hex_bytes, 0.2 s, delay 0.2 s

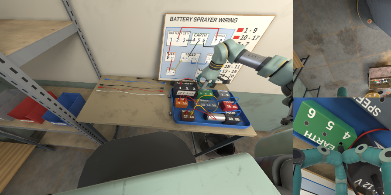R 356 443 451, 0 100 0, -100 0 0, 2, tips 0 -8 131, 8 4 132, -9 4 132. L -411 204 50, 0 100 0, 99 0 17, 142, tips 0 82 147, 71 -41 147, -71 -41 147. Base. Head -10 50. Camera 530, 0 77 64, 100 0 0

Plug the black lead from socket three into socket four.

8007FE825800800800FFF800800800800800800800800800800800800800800800000800800800800800800800800800800800800800800
